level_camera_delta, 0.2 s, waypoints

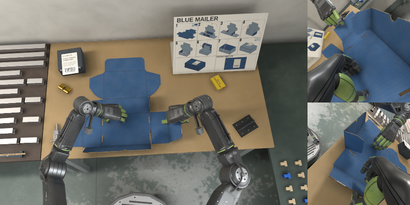R 96 1231 360, 6 100 1, -100 6 -5, 29, tips 17 16 107, 16 77 107, 6 43 74, -10 40 66, -21 39 60. L -184 1273 383, 0 100 2, -100 1 -5, 49, tips 15 -15 124, 21 -78 125, 4 -78 125, -12 -79 122, -27 -81 109. Base. Camera 1290, 0 94 35, 100 0 0

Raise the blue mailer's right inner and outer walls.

R496503500499499500498t500503499i500500500m500500500r500500500l500500500 L500519498499500500501t500497500i501492500m500500500r500499500l500500500
